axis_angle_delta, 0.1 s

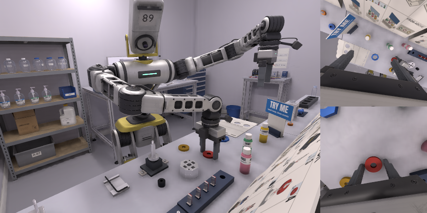R 415 101 13, 0 0 -100, 100 6 0, 56. L 460 341 281, 0 0 -100, 34 -94 0, 110. Base. Camera 860 -354 394, -84 45 -28, 48 87 -4

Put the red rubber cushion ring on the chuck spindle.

right position: 0.0 0.0 0.0; gripper: 4.3
base: 0.0 0.0 0.0
